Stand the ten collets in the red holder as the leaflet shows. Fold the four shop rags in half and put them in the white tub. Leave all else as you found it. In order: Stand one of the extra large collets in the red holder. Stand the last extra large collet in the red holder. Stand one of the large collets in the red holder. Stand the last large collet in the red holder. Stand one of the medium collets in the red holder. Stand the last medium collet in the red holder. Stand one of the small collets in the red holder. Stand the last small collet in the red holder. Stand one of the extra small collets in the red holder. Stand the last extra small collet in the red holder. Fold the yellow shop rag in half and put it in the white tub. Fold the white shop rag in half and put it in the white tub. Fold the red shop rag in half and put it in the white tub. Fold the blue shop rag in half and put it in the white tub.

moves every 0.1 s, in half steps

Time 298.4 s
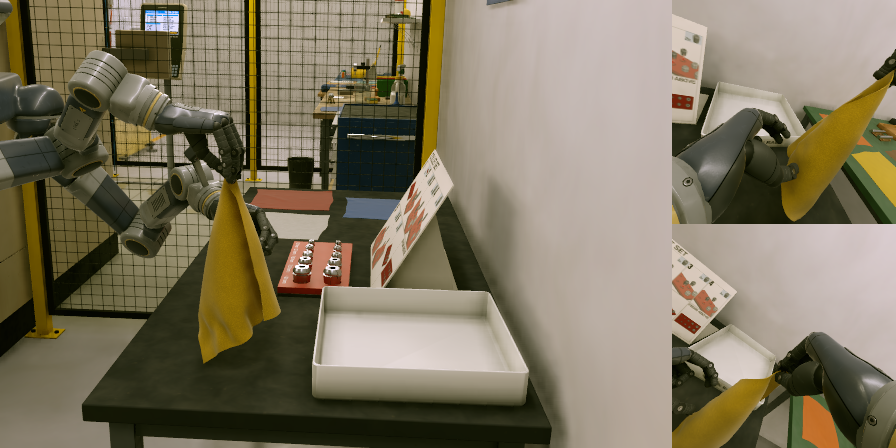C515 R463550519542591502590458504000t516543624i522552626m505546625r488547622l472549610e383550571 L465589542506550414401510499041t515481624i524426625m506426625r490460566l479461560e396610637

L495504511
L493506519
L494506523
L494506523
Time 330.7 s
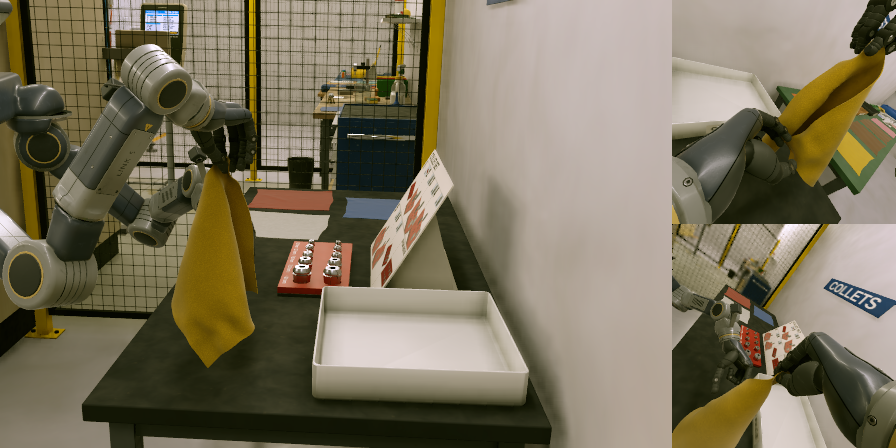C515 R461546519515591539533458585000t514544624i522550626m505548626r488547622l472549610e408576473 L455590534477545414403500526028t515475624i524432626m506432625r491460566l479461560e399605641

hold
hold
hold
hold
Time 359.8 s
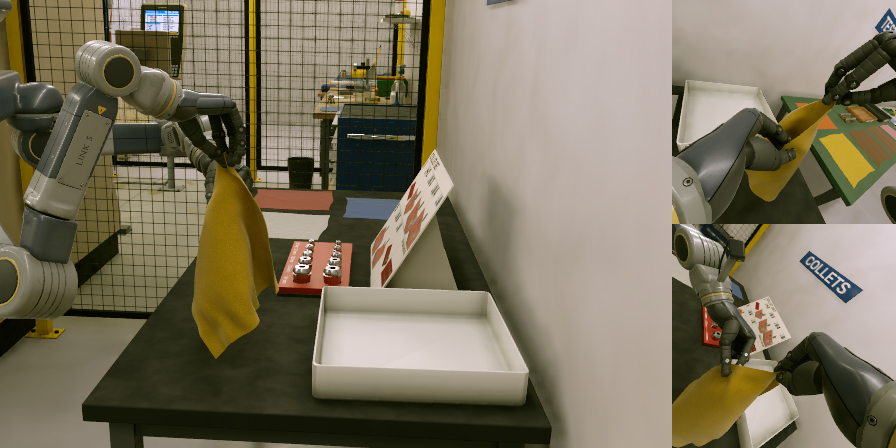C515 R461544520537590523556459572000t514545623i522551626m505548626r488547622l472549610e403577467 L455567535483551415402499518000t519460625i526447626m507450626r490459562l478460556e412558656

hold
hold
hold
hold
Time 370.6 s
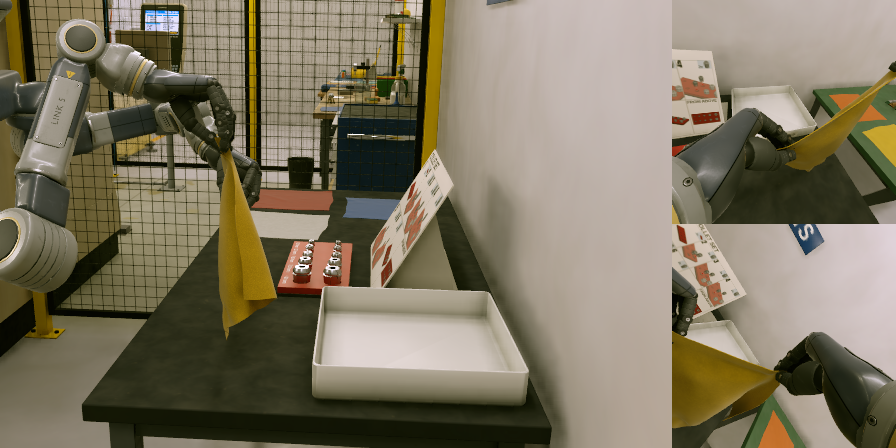C515 R461537512549585484584458534000t516545623i522553627m505547625r488547622l472549610e405565464 L460572551496572431400500505000t519461626i526447626m507450626r490459562l478460556e407545661

L500500500t497487496i496510497m499506498r500500499
Lt498482493i495512496m499508496r500500497l500500498
L497500503t498481493
Lr500500497l501499498
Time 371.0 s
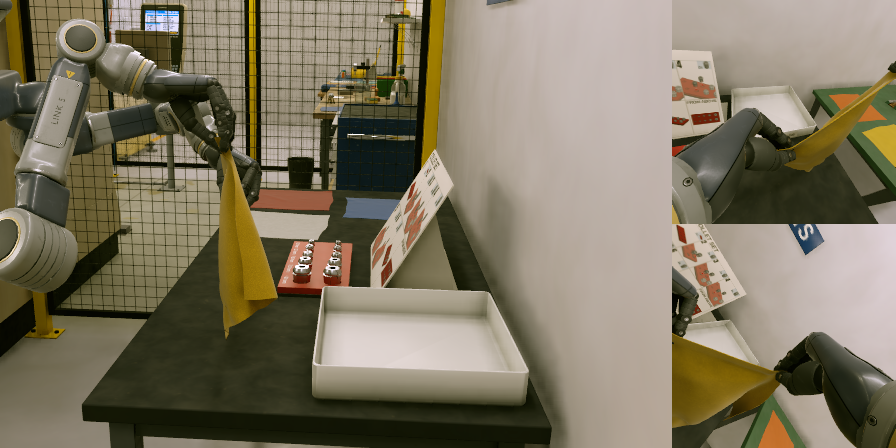C515 R461537512549585484584458534000t516545623i522553627m505547625r488547622l472549610e405565464 L460571550496572431400500505000t518461626i524448626m506452625r490459560l478460554e407545661

Lr500499497l501499498
Ll500499498
Lr500499498l500499498
hold
Lr499499499
hold
R499498496 L501498504505500497500
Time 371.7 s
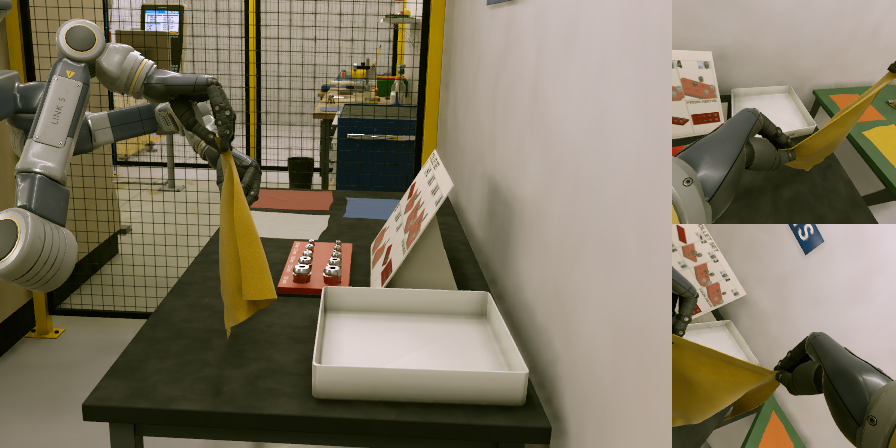C515 R461537512549585484584458534000t516545623i522553627m505547625r488547622l472549610e405565464 L460571550496573431400500505000t518461626i524448626m506452625r490457556l478458551e407545661

R500500494502502501500 L502494507510498494500
R502504492506504502500 L505486512515498490500
R504508493510506503500 L506480514523498486500
R506510493510508503500 L508476515526496482500e506478485
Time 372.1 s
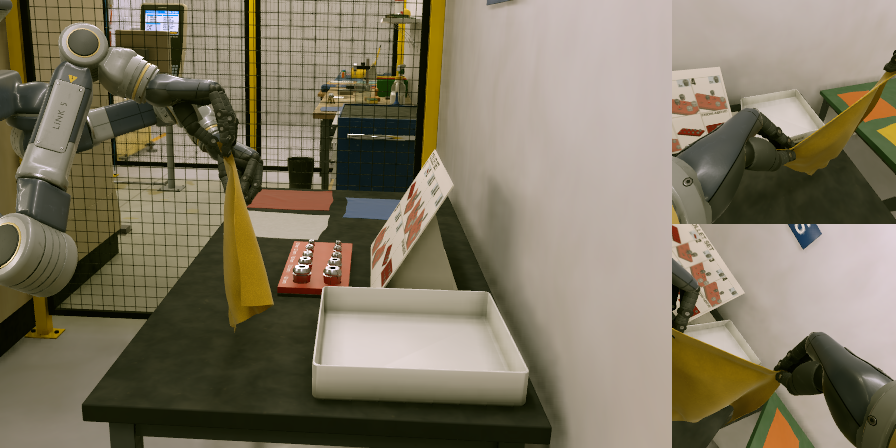C515 R462539511548587486586458529000t516545623i522553627m505547625r488547622l472549610e405567465 L461568553504581441400508504000t518461626i524448626m506452625r489457556l478458551e407539659

R506512493510508501500 L508474515526496482500e511492484
R508512494510508501500 L508474515525496484500e513498483
R508512494510508503500 L508472515525496484500e514496481
R505514495512506503500 L509472513526498482500e514496481
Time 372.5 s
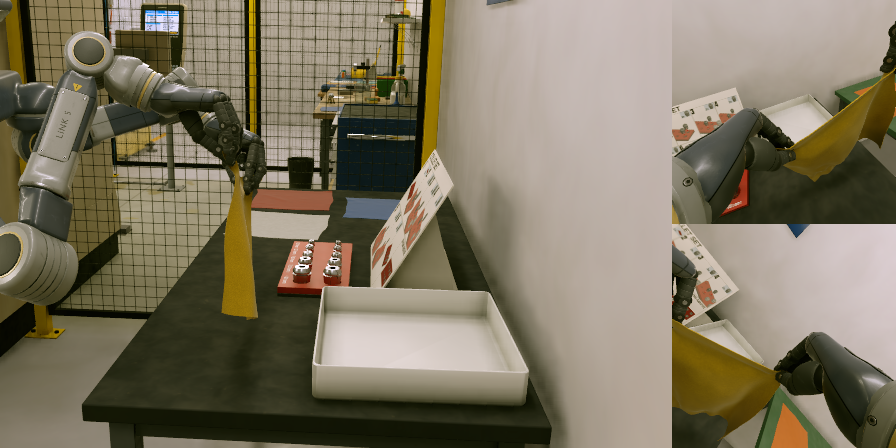C515 R464542510546588490588457521000t516545623i522553627m505547625r488547622l472549610e405570465 L464563556516589457402519504000t518461626i524448626m506452625r489457556l478458551e410538655

R505514497512506503500 L509472513526498482500e510486480
R507514498510508503500 L508474510523496484500e508480479
R507514498510508503500 L508474510523496484500e510488478
R506514500510508501500 L508472508526498482500e515496475
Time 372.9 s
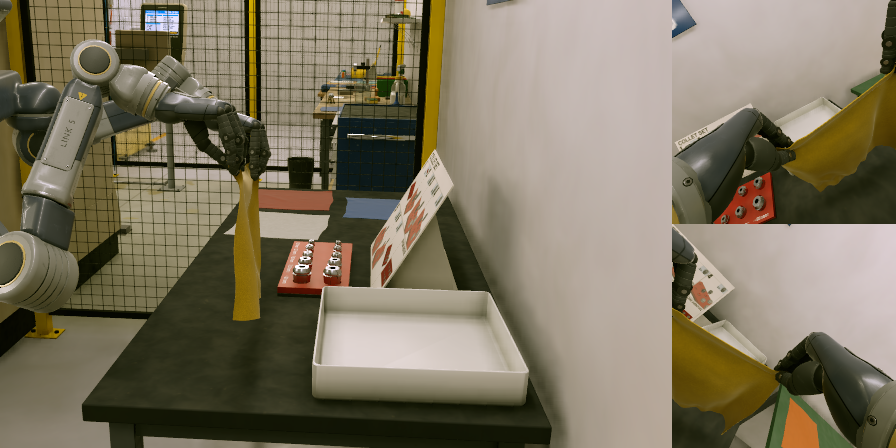C515 R466546510544590495589457513000t516545623i522553627m505546625r488547622l472549610e404573466 L467557559528593474405531507000t518461626i524448626m506452625r489457556l478458551e412534651

R506514502510508501500 L508472508526498482500e516500473
R506514502510506503500 L509474507523496484500e511492476
R506514502510506503500 L507476506521496485500e508490479
R504510501508506502500 L505480505518498488500e509498484
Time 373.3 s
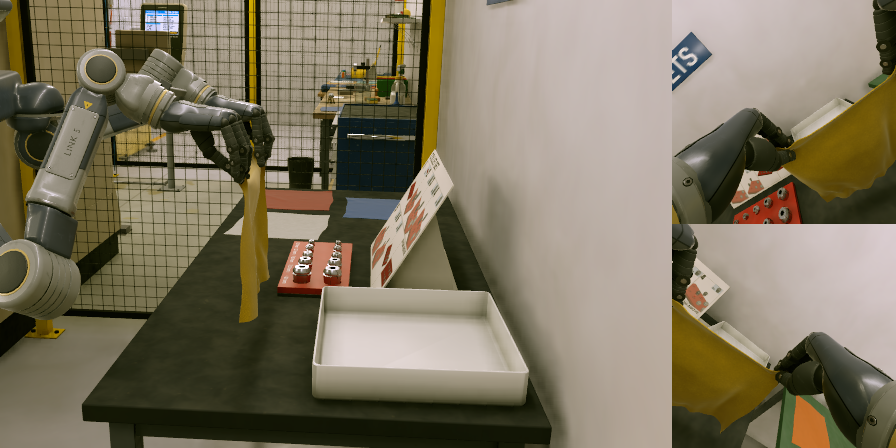C515 R467548511543590500590457506000t516545623i522553627m505546626r488547622l472549610e404576467 L470552561539592491409540511000t518461626i524448626m506452625r489457556l478458551e414533646

R500508500506504502500 L503486505513498491500e508502486
R500504500 L501492504e507506491
L499496504503500497500
hold
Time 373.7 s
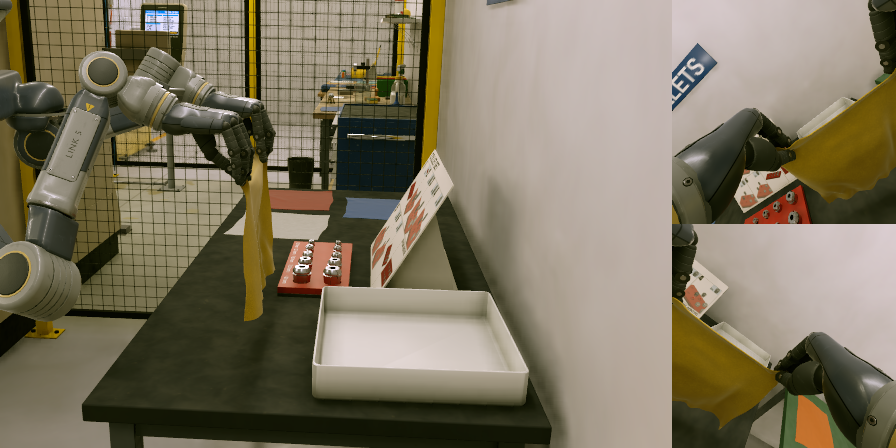C515 R468549511543590501590457504000t516545623i522553627m505546626r488547622l472549610e404577468 L470550561542590495410543513000t518461626i524448626m506452625r489457556l478458551e415533644

L498498501500500500500
L498498501
R497502497
hold
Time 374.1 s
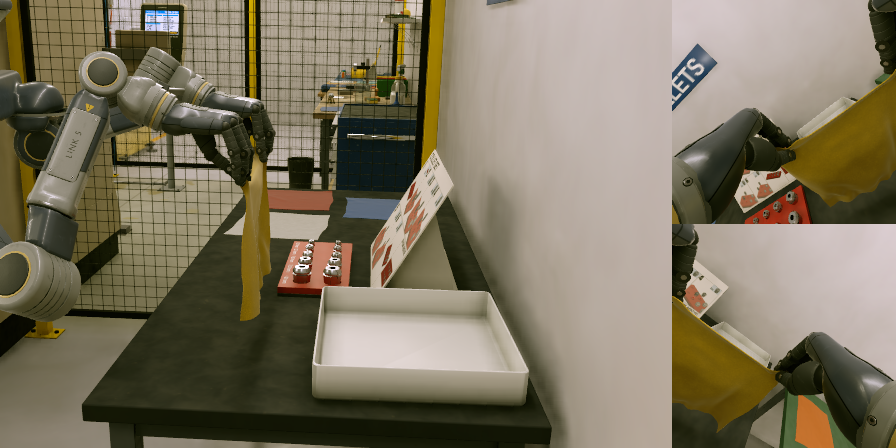C515 R468549511543590501590457504000t516545623i522553627m505546626r488547622l472549610e404577468 L470550561542591495410542513000t518461626i524448626m506452625r489457556l478458551e415533644

hold
hold
hold
hold
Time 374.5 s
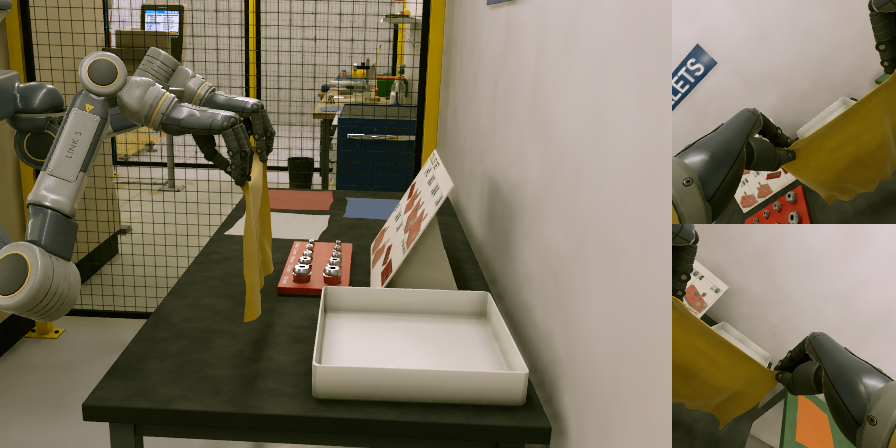C515 R468549511543590501590457504000t516545623i522553627m505546626r488547622l472549610e404577468 L470550561542591495410542513000t518461626i524448626m506452625r489457556l478458551e415533644

hold
hold
hold
hold
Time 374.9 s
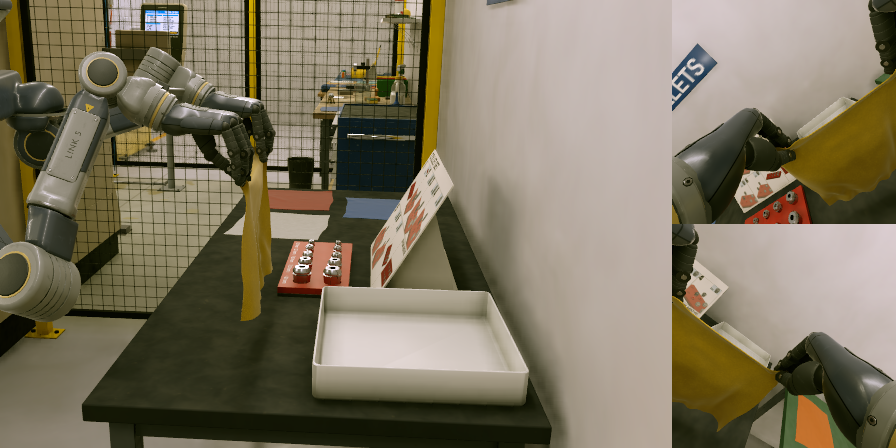C515 R468549511543590501590457504000t516545623i522553627m505546626r488547622l472549610e404577468 L470550561542591495410542513000t518461626i524448626m506452625r489457556l478458551e415533644

hold
hold
hold
hold
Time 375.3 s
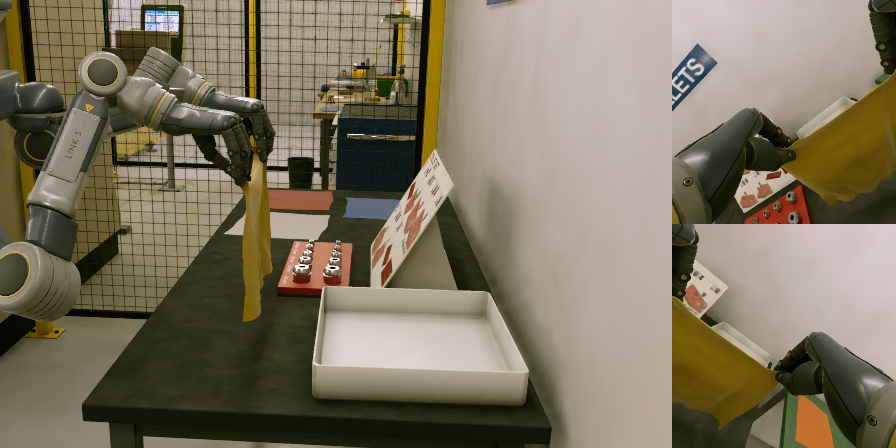C515 R468549511543590501590457504000t516545623i522553627m505546626r488547622l472549610e404577468 L470550561542591495410542513000t518461626i524448626m506452625r489457556l478458551e415533644

hold
hold
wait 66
B506500500
B516500501
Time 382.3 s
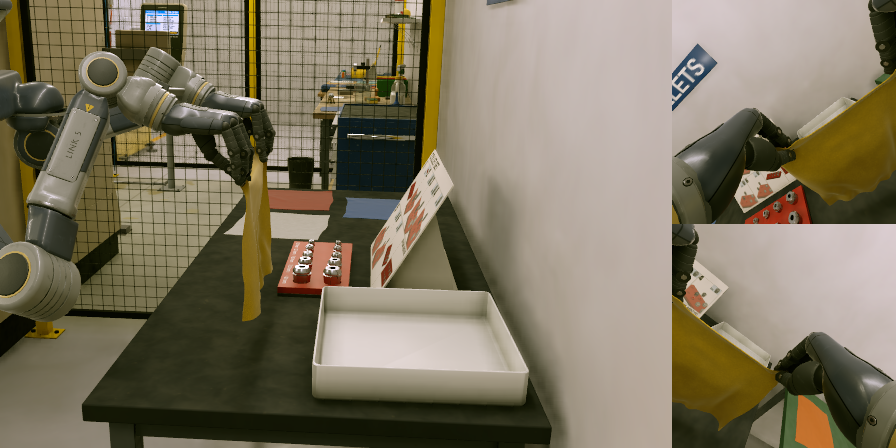C515 R468549511543590501590457504000t516545623i522553627m505546626r488547622l472549610e405577468 L470550561542590495410543513000t518461626i524448626m506452625r489457556l478458551e416533644

B528500501
B537500501
B544500502
B547500502
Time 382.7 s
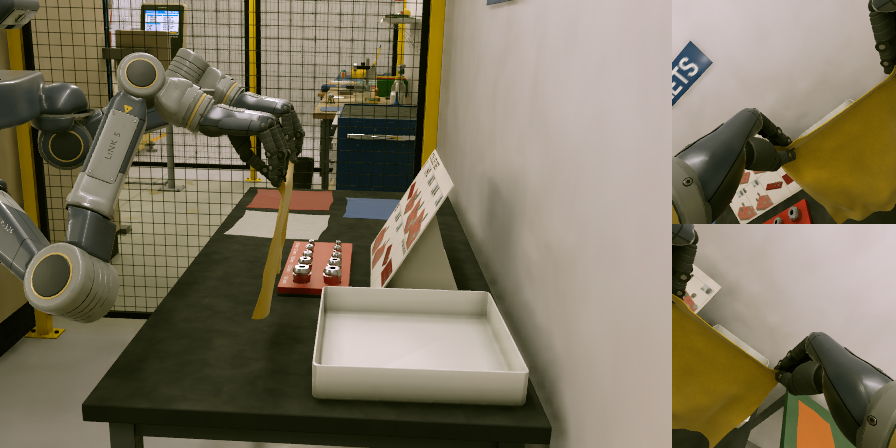C515 R484549511543590501590457505000t516545623i522553627m505546626r488547622l472549610e421577467 L486550561542591495410542512000t518461626i524448626m506452625r489457556l478458551e431534643

B545500502
B540500501
B532500501
B522500501
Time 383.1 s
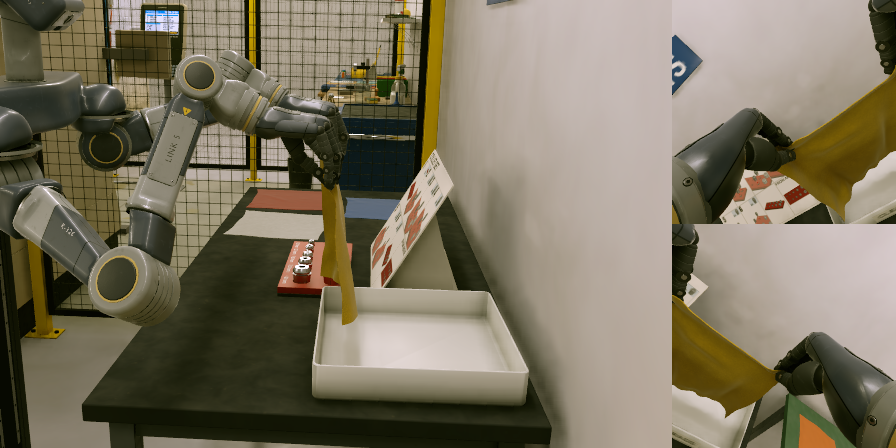C515 R503550511542591501590458505000t516545623i522553627m505546626r488547622l472549610e439577467 L505550561542591496410542512000t518461626i524448626m506452625r489457556l478458551e448533643

B510500501
hold
hold
hold
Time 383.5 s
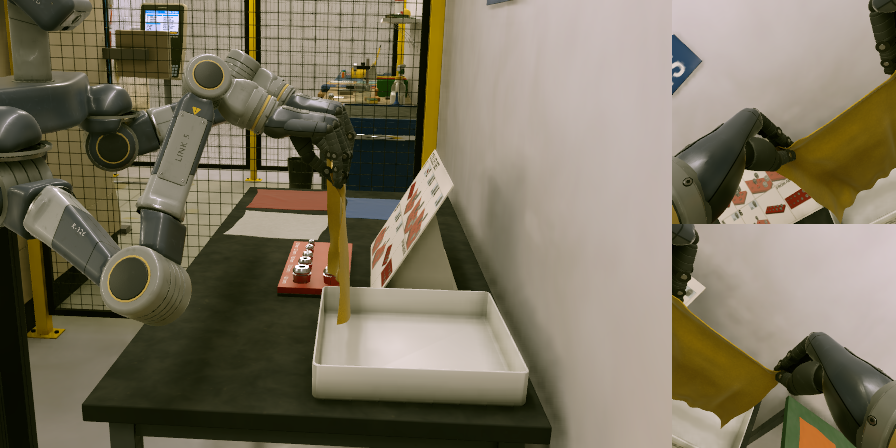C515 R504549511543590502590457505000t516545623i522553627m505546626r488547622l472549610e442577467 L506550561542590496410543512000t518461626i524448626m506452625r489457556l478458551e451533643

hold
hold
hold
hold
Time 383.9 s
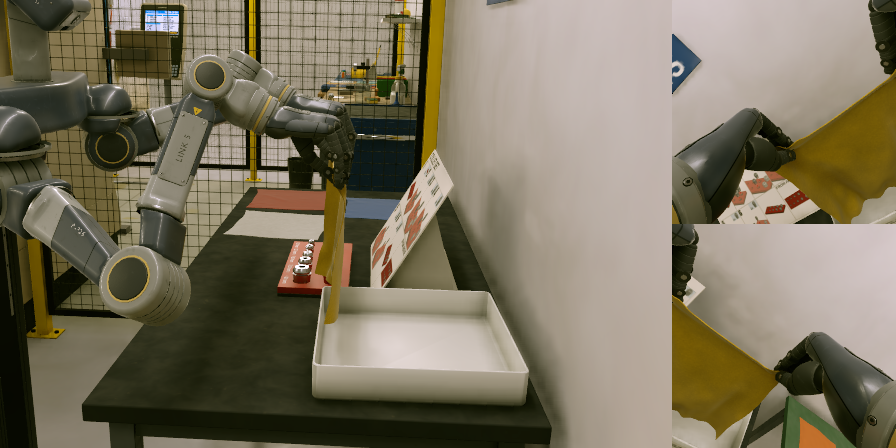C515 R505549511543590502590457505000t516545623i522553627m505546626r488547622l472549610e441577467 L507550561542591496410542512000t518461626i524448626m506452625r489457556l478458551e451533643

hold
R496498501500500500500 L496498501
hold
hold
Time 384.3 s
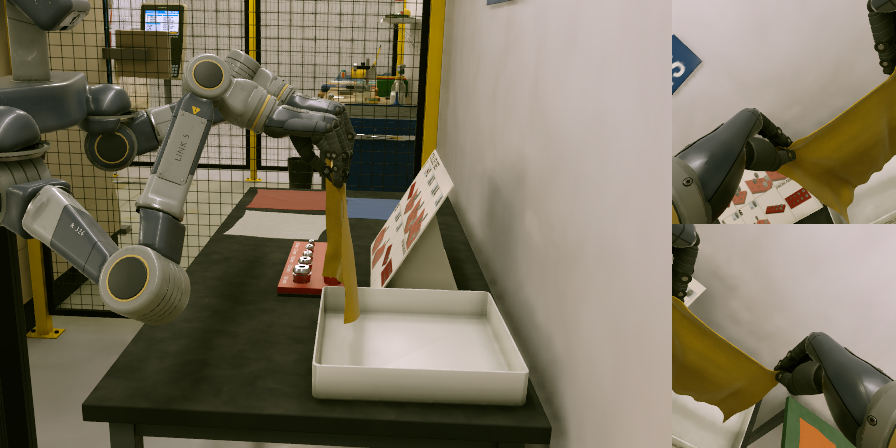C515 R504549511543590502590457505000t516545623i522553627m505546626r488547622l472549610e442577467 L506550561542591496410542512000t518461626i524448626m506452625r489457556l478458551e451533643

hold
hold
hold
hold
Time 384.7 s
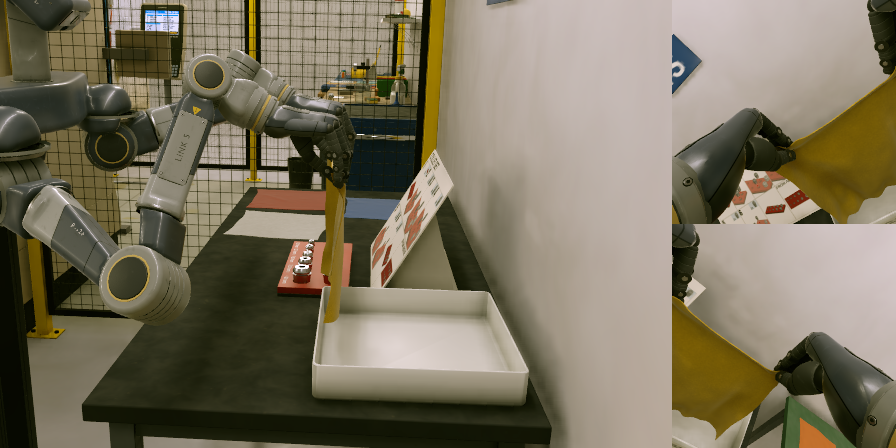C515 R504549511543590502590457505000t516545623i522553627m505546626r488547622l472549610e442577467 L506550561542591496410542512000t518461626i524448626m506452625r489457556l478458551e451533643

hold
hold
hold
hold
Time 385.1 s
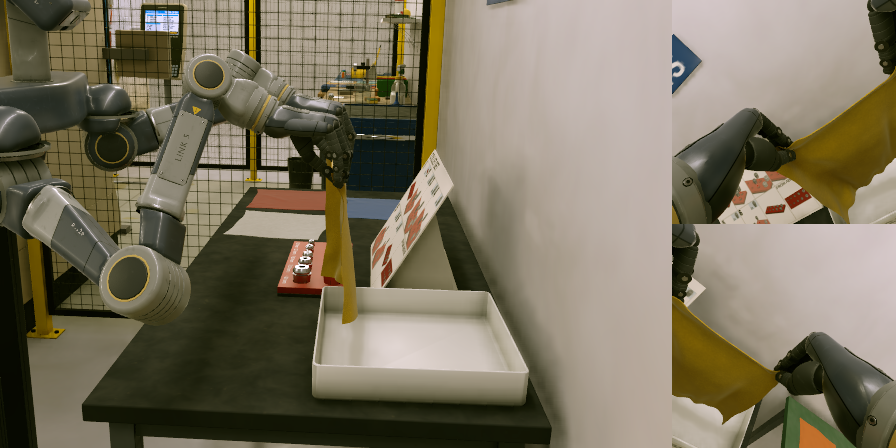C515 R505549511543590502590457505000t516545623i522553627m505546626r488547622l472549610e442577467 L506550561542591496410542512000t518461626i524448626m506452625r489457556l478458551e451533643

hold
hold
hold
hold
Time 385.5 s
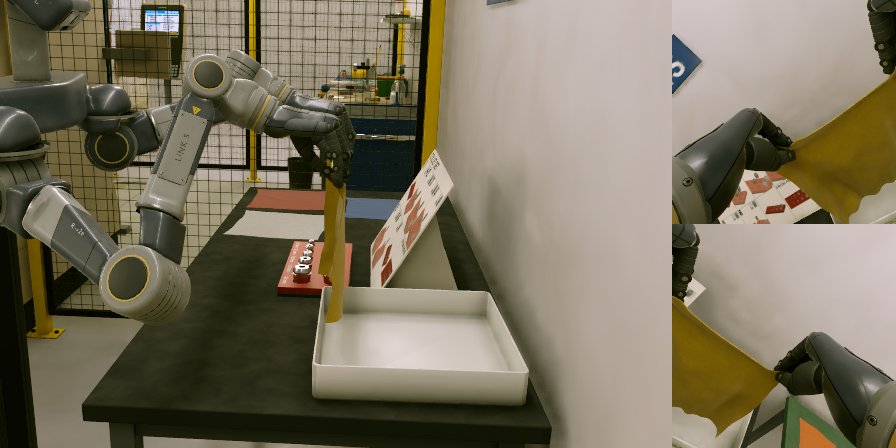C515 R504549511543590502590457505000t516545623i522553627m505546626r488547622l472549610e442577467 L506550561542591496410542512000t518461626i524448626m506452625r489457556l478458551e451533643

hold
hold
hold
hold
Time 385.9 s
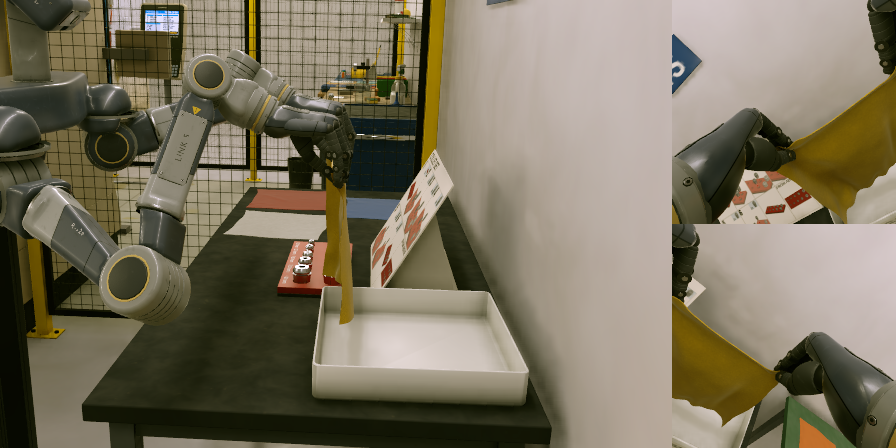C515 R504549511543590502590457505000t516545623i522553627m505546626r488547622l472549610e442577467 L506550561542591496410542512000t518461626i524448626m506452625r489457556l478458551e451533643

hold
hold
hold
hold
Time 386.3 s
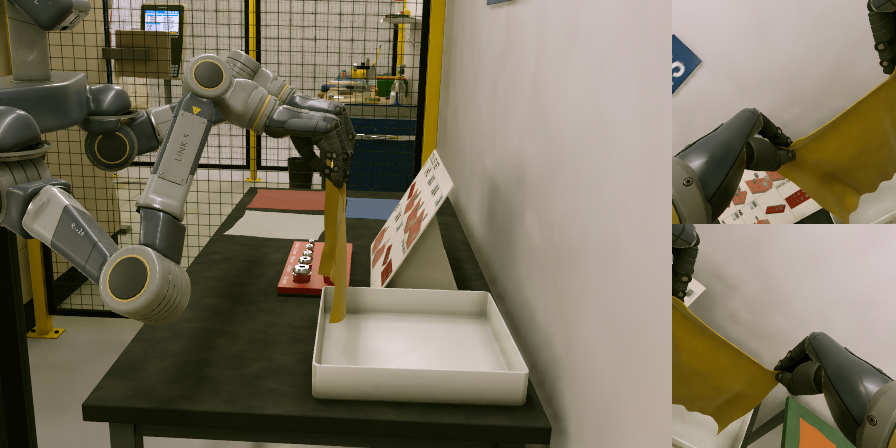C515 R504549511543590502590457505000t516545623i522553627m505546626r488547622l472549610e442577467 L506550561542591496410542512000t518461626i524448626m506452625r489457556l478458551e451533643

hold
hold
hold
hold
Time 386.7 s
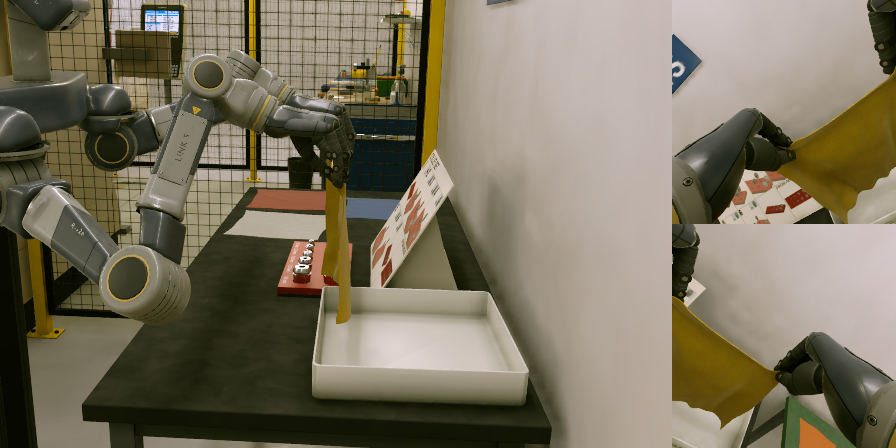C515 R504549511543590502590457505000t516545623i522553627m505546626r488547622l472549610e442577467 L506550561542591496410542512000t518461626i524448626m506452625r489457556l478458551e451533643

hold
hold
hold
R501506498 L502506501
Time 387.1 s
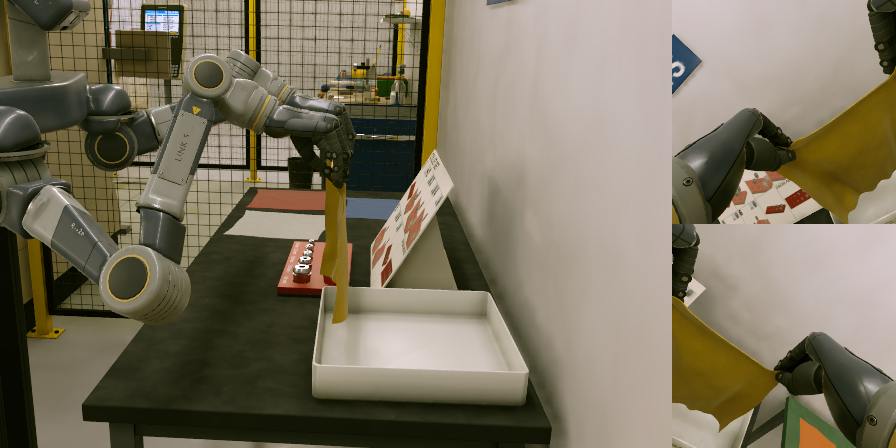C515 R504549511543590502590457505000t516545623i522553627m505546626r488547622l472549610e442577467 L506550561542591496410542512000t518461626i524448626m506452625r489457556l478458551e451533643

R505514495 L505514497
R510524492 L510522494
R514528494 L512528495
R514530494501502498500 L512532495
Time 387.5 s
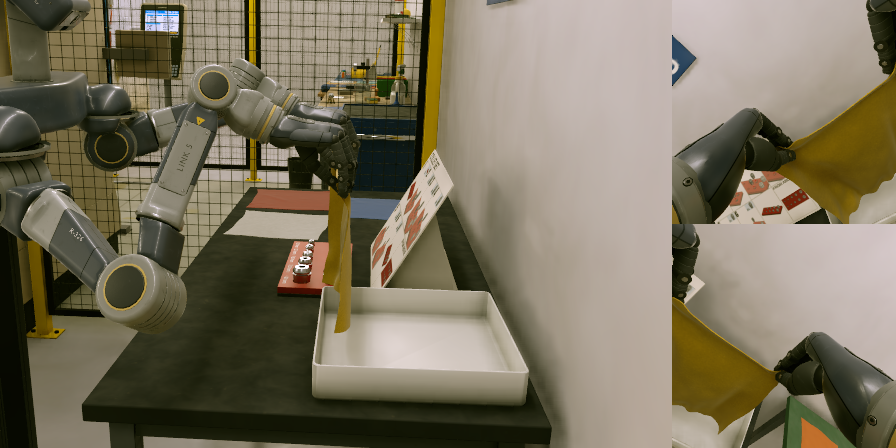C515 R507553510543590502590457505000t516545623i522553627m505546626r488547622l472549610e440581467 L509555560542591496410542512000t518461626i524448626m506452625r489457556l478458551e452536642

R514530494 L512532493499500498500
R514530494 L512532493
R517530492 L512532493e505514495
R519528493 L514532494e505514495
